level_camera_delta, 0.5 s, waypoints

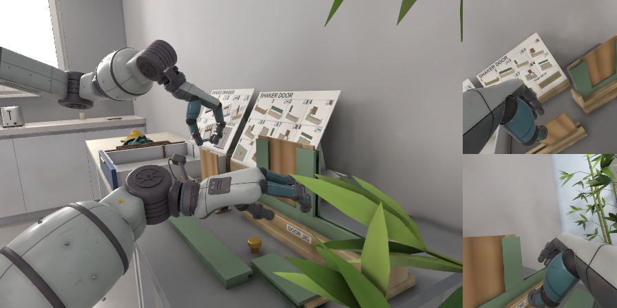R 91 228 563, 75 55 36, 66 -53 -53, 68, tips 22 14 153, 29 102 155, 6 102 155. L -76 137 882, 2 100 2, -88 2 -47, 25, tips 21 -35 153, 30 -81 155, 6 -80 154. Base. Camera 342, -1 21 98, 100 4 0

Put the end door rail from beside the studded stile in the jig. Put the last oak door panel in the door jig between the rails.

R492521468421487515501t500500500i500501500 L500500501500500499499t500501500i500500500m500499500 B500500500
